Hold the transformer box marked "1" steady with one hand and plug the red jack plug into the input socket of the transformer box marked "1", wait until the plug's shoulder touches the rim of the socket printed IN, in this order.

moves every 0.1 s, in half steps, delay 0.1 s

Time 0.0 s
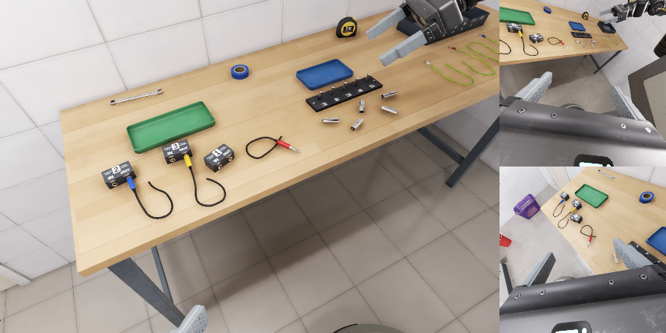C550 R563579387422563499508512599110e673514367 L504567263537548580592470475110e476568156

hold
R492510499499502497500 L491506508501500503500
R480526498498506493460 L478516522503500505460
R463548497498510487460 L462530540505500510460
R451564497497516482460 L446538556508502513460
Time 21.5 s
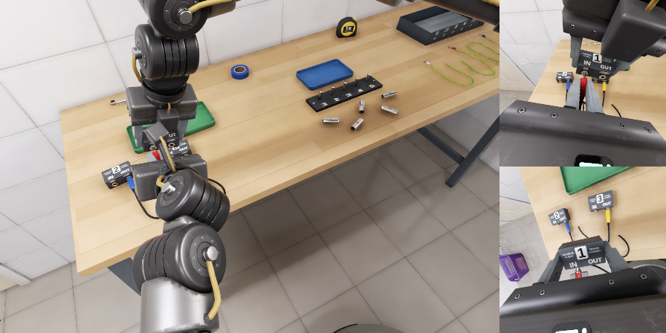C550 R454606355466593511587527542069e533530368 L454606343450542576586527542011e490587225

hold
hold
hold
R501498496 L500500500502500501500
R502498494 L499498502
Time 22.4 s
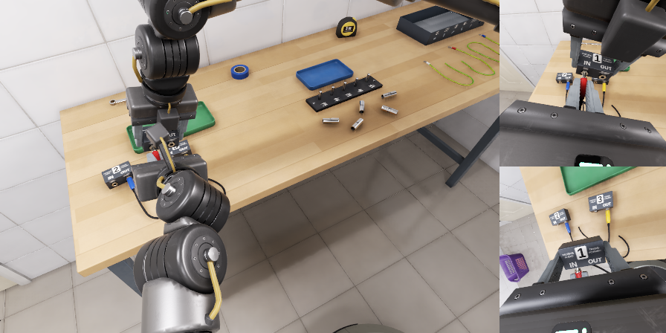C550 R454606355465593512587527542069e533530368 L454606344450541576586527543011e490587225

R505500485 L495498509
R505500483 L495496509
L494498511
L496498511
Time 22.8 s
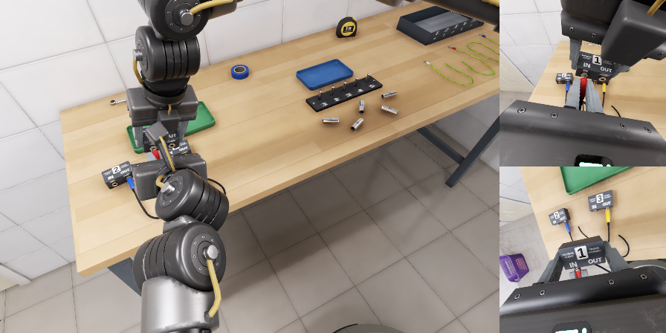C550 R454606355466593512587527542069e533531368 L454606344450541576586527543011e490587225

L496498511
L496498511
R504498489 L494496511
L494496511
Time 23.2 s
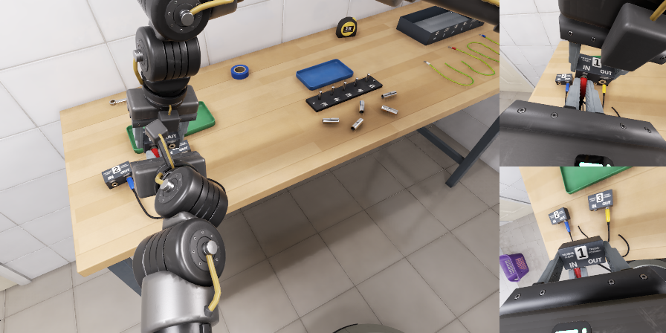C550 R454606355466593512587527542069e533531368 L454605345450541576586527543011e490586226

L494496513
hold
L494498513
hold
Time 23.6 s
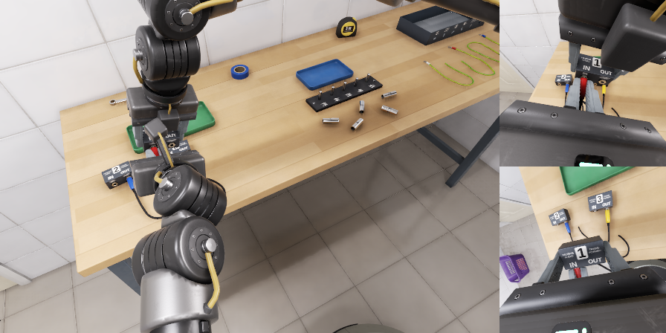C550 R454606355465593512587527542069e534531368 L453605346450541576587527542011e490586227

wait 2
R504500487 L496498505
R502498492 L500498500
R501498496 L501500498
R499498502 L501500496
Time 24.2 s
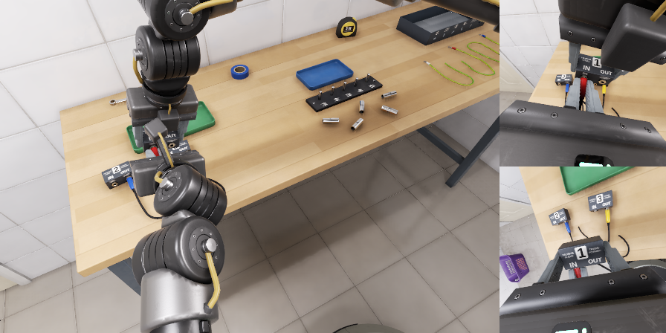C550 R454606355465593512587527542069e533531368 L453605346450541576586527542011e490586227

hold
hold
L503500497
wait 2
L500500500500500500515
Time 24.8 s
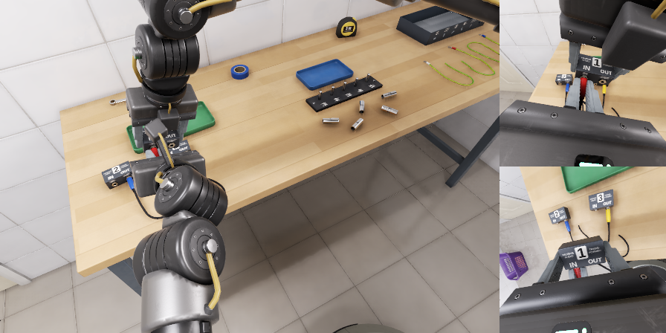C550 R454606355466593511586527543069e534531368 L454605345449541576586527543011e490586227

L499500502
hold
hold
L507494492
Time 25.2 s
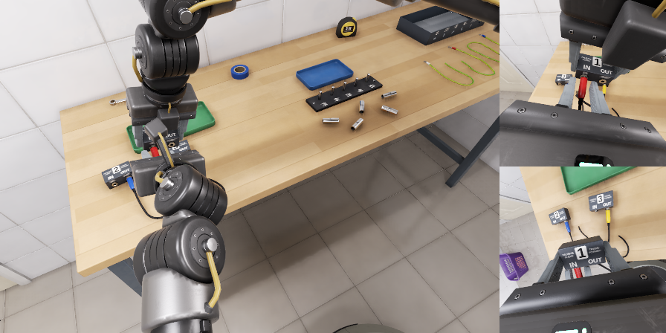C550 R454606355466593511586527543069e534531368 L453605346449541576586527543026e490586227

L512490483
L520484469
L528478459
L530472451
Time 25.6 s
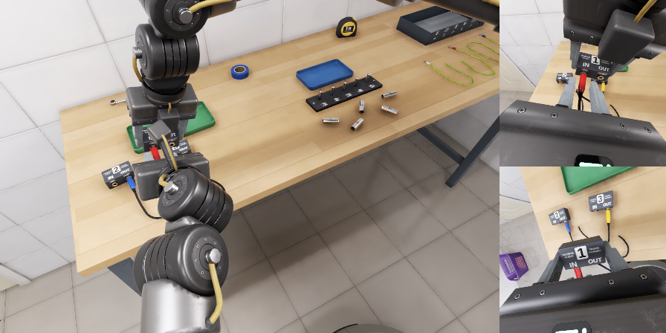C550 R454606355466593511586527543069e534531368 L456604343449541576586527543026e489587224

L533472450
L529474455e495518463
L524480464
L513488479
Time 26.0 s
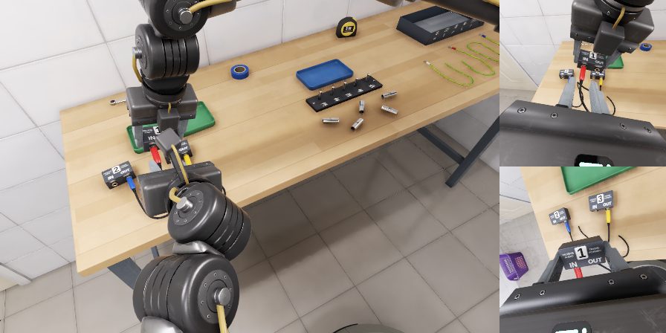C550 R454606355466593511586527543069e534531368 L462598332449541576586527543026e487590215

hold
L503500499
hold
hold
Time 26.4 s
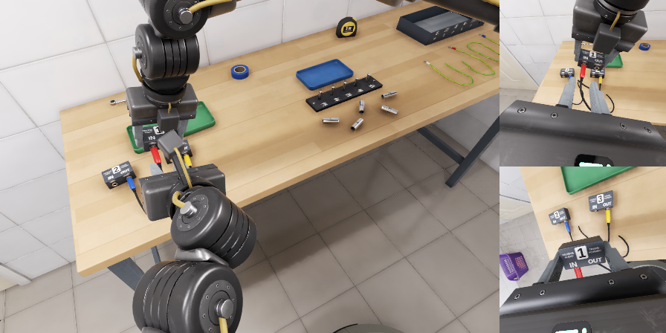C550 R454606355466593511586527543069e534531368 L463597330449541576586527543026e487591214

R495496517
R492496537501498498500
R516508554501490490500
R547526557504482480500
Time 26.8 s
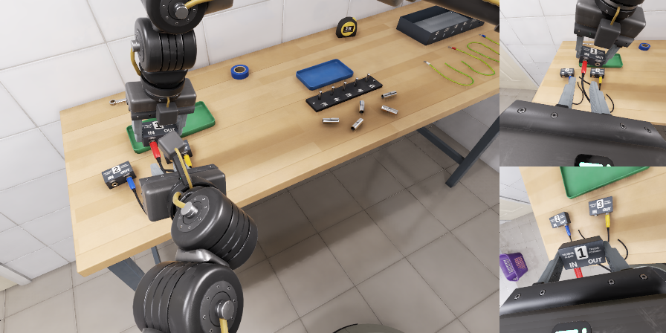C550 R453606360467594511586525544069e534531368 L464597330449541576586527543026e487591214

R575538553504474474500
R586544546505472472500
R588552541503472472500
R579564536500474473500
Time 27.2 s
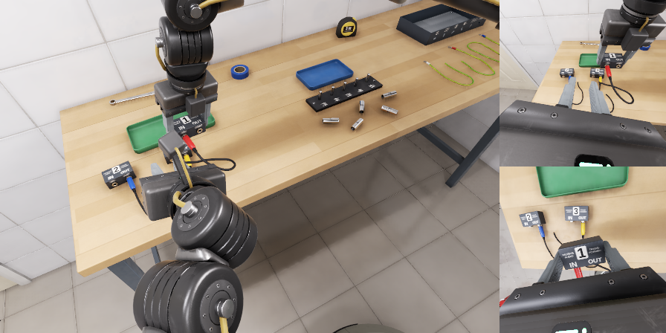C550 R465612369479597509581512557069e538532373 L464597331449541576586527543026e487591214

R559578527500480479500
R538590518500488487500 L498500499
R518594508500494494500
R508586502
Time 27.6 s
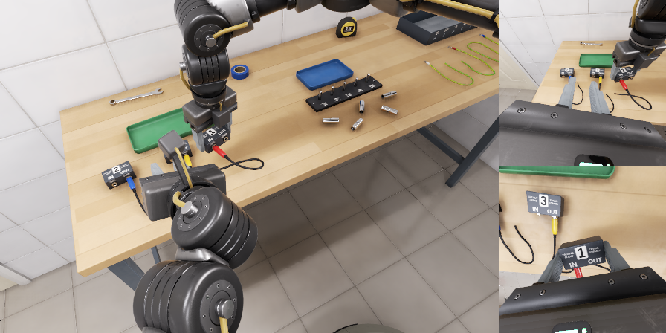C550 R478630375493599507573500568069e540539375 L463597330449541576586527543026e487591214

R501570498
R501554498
R499538497
R500526500
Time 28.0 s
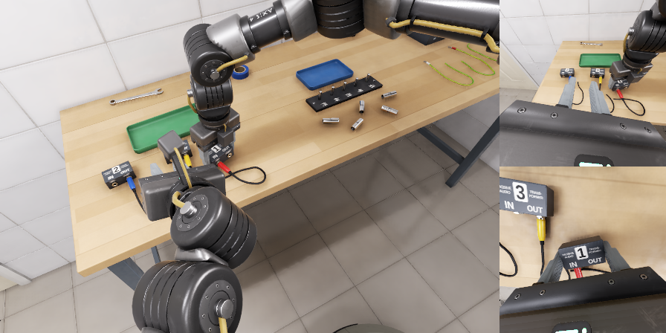C550 R479644375494600507573500569069e538548374 L463597330449541576586527543026e487591214

R500516500
R500508500
hold
hold
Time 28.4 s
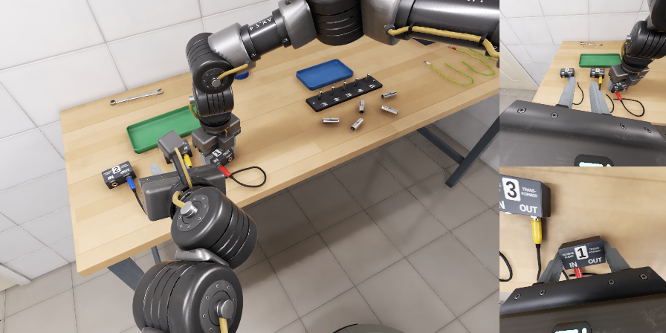C550 R478647375493599507572500569069e538551373 L463597330449541576586527543026e487591214

hold
R500502500500500500518
hold
hold
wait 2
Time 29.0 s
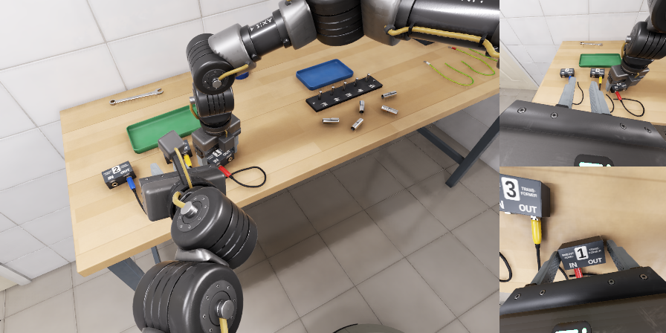C550 R478647375493599508572500569087e538551373 L463597330449541576586527543026e487591213

hold
R503492499
R503482499e499482504
R503466499
R503446499
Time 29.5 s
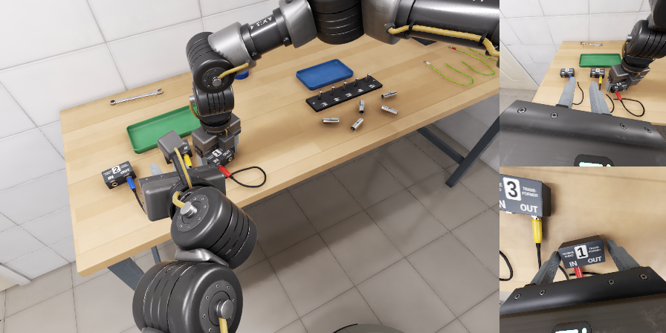C550 R479646375493599508573500569087e538550373 L463597330449541576586527543026e487591213

R505430497
R504420495
R504424493
R504434495
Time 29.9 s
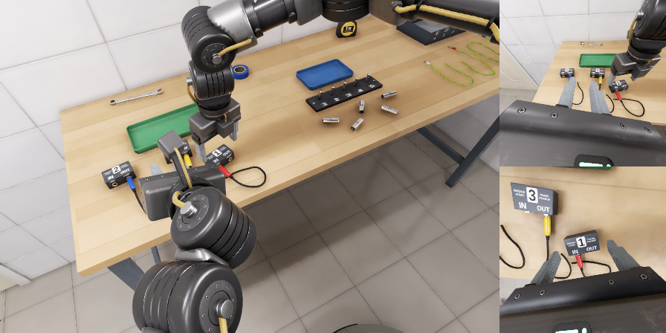C550 R479633375493599508572500569087e540541376 L463597330449541576586527543026e487591214

R503456497
R500478500
hold
R500500500
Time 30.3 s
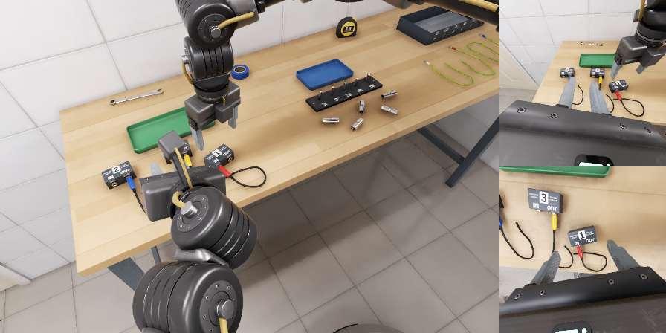C550 R480623374493599508573500569087e541536377 L463597330449541576586527543026e487591214

hold
hold
hold
hold
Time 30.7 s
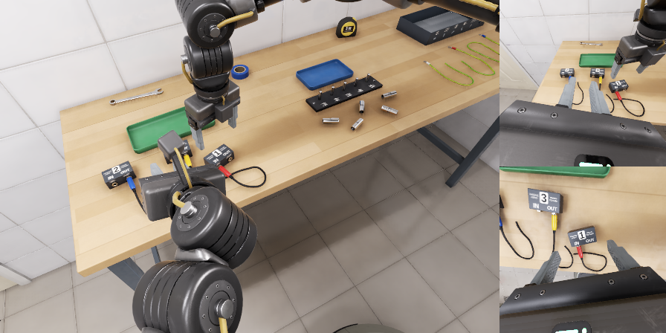C550 R480623374493599508573500569087e541536377 L463597330449541576586527543026e487591214

hold
hold
hold
hold
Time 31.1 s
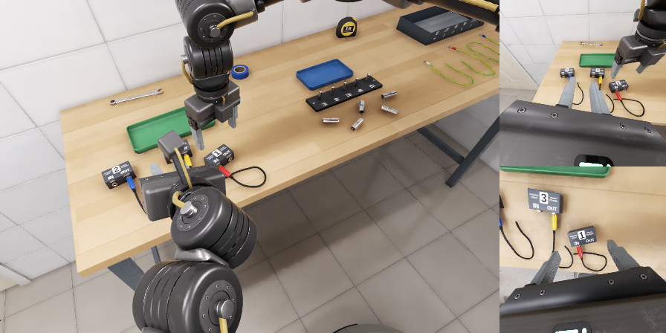C550 R480624374493599508573500569087e541536377 L463597330449541576586527543026e487591214

hold
hold
hold
hold
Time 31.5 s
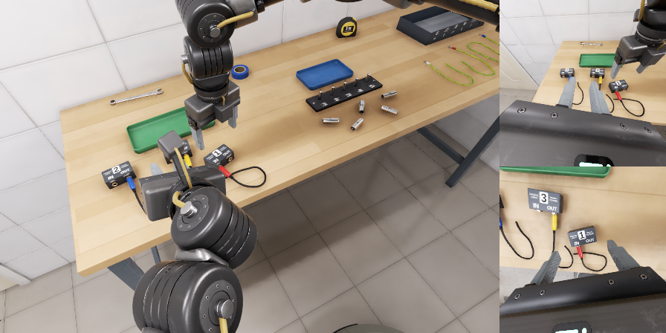C550 R480624374493599508573500569087e541536377 L463597330449541576586527543026e487591214

hold
hold
hold
hold
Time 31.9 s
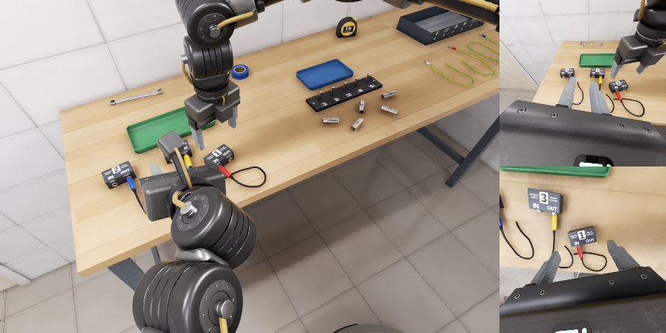C550 R480624374493599508572500569087e541536377 L463597330449541576586527543026e487591214

done
